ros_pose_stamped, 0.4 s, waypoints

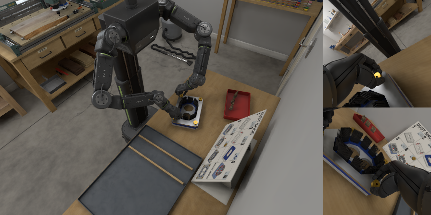R 437 -162 906, 0 1 -100, 92 40 1, 19, tips 11 23 104, 20 52 105, 5 56 106, -8 35 47, -18 35 43. L 370 20 904, 0 0 -100, 96 27 0, 13, tips 16 -26 104, 19 -48 104, 5 -56 105, -8 -36 47, -18 -35 43. Base. Camera 831 -752 1873, -40 48 -78, 80 59 -5
right_pose: {position: {x: 0.4373, y: -0.1622, z: 0.9058}, orientation: {x: -0.549, y: -0.836, z: -0.004, w: 0.002}}
right_gripper: {position: 0.0187}
right_thumb: {thumb_x: 0.0112, thumb_y: 0.0226, thumb_z: 0.1041}
right_index: {index_x: 0.0195, index_y: 0.0518, index_z: 0.1048}
right_middle: {middle_x: 0.0052, middle_y: 0.0560, middle_z: 0.1058}
right_ring: {ring_x: -0.0083, ring_y: 0.0353, ring_z: 0.0473}
right_little: {little_x: -0.0181, little_y: 0.0354, little_z: 0.0426}
left_pose: {position: {x: 0.3702, y: 0.0198, z: 0.9043}, orientation: {x: 0.606, y: 0.796, z: -0.001, w: 0.001}}
left_gripper: {position: 0.0132}
left_thumb: {thumb_x: 0.0162, thumb_y: -0.0264, thumb_z: 0.1042}
left_index: {index_x: 0.0195, index_y: -0.0482, index_z: 0.1040}
left_middle: {middle_x: 0.0046, middle_y: -0.0562, middle_z: 0.1053}
left_ring: {ring_x: -0.0082, ring_y: -0.0361, ring_z: 0.0466}
left_little: {little_x: -0.0184, little_y: -0.0350, little_z: 0.0426}
base: {forward: 0.0000, left: 0.0000, turn_left: 0.000}

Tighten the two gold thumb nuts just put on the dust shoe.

right_pose: {position: {x: 0.4373, y: -0.1627, z: 0.9213}, orientation: {x: -0.413, y: -0.911, z: 0.003, w: 0.001}}
right_gripper: {position: 0.0288}
right_thumb: {thumb_x: 0.0112, thumb_y: 0.0189, thumb_z: 0.1041}
right_index: {index_x: 0.0196, index_y: 0.0591, index_z: 0.1048}
right_middle: {middle_x: 0.0056, middle_y: 0.0610, middle_z: 0.1049}
right_ring: {ring_x: -0.0082, ring_y: 0.0349, ring_z: 0.0492}
right_little: {little_x: -0.0181, little_y: 0.0344, little_z: 0.0446}
left_pose: {position: {x: 0.3695, y: 0.0180, z: 0.9209}, orientation: {x: 0.476, y: 0.880, z: 0.000, w: -0.001}}
left_gripper: {position: 0.0272}
left_thumb: {thumb_x: 0.0137, thumb_y: -0.0186, thumb_z: 0.1043}
left_index: {index_x: 0.0195, index_y: -0.0577, index_z: 0.1050}
left_middle: {middle_x: 0.0048, middle_y: -0.0614, middle_z: 0.1053}
left_ring: {ring_x: -0.0082, ring_y: -0.0356, ring_z: 0.0486}
left_little: {little_x: -0.0184, little_y: -0.0345, little_z: 0.0446}
base: {forward: -0.0001, left: 0.0000, turn_left: 0.000}
